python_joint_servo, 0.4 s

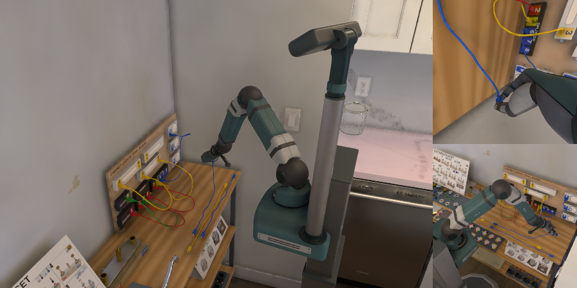R joints 36 49 104 -22 -79, 559 -393 960, 9 -79 -61, 91 32 -28, 3, tips 16 33 124, 16 56 126, 7 45 63. Torso joints 752. Camera -151 1131 1940, 36 -81 -47, -91 -41 0
arm.servo_j([0.620, 0.852, 1.824, -0.389, -1.382])
arm.gripper.move(0.003)
arm.move_thumb(0.016, 0.033, 0.124)
arm.move_index(0.016, 0.056, 0.126)
arm.move_middle(0.007, 0.045, 0.063)
torso.move(0.752)

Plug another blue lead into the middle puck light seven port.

arm.servo_j([0.535, 0.797, 1.786, -0.236, -1.774])
arm.gripper.move(0.000)
arm.move_thumb(0.017, 0.043, 0.122)
arm.move_index(0.018, 0.046, 0.122)
